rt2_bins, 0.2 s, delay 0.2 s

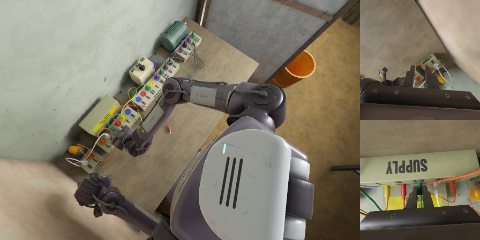R 538 59 891, 86 0 -51, -1 100 -1, 12. L 387 250 1050, 21 0 -98, 68 71 15, 24. Base. Camera 173 60 1939, 11 -23 -97, -80 -59 5

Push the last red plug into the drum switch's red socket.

0 128 128 128 128 128 128 200 128 128 128 128 128 128 200 128 128 128
